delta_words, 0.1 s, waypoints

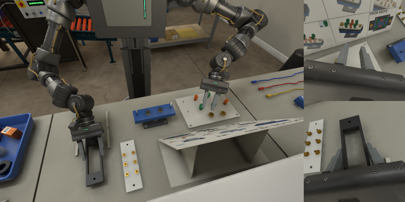R -232 578 208, 22 64 -74, -96 0 -29, 59. L 255 514 400, -25 64 -73, -95 0 32, 28. Camera 1429, 0 76 64, 100 0 0

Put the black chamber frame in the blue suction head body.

R right 19 up 31 away 27 ccw 12 close 10 L up 1 cw 1
